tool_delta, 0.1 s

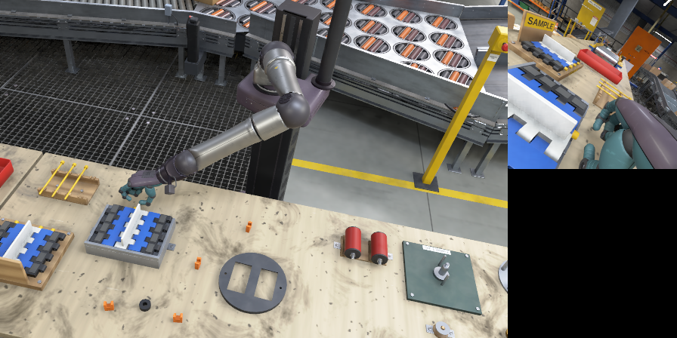R -257 1118 985, -26 96 -11, -96 -26 8, 12, tips 18 28 107, 17 66 107, 7 44 74, -10 40 66, -22 39 59. Base. Camera 1163, 8 68 73, 99 -11 0

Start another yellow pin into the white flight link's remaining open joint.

R481565500500502501499t500501500i500499500m500500500r500500499l500500500 B500500500
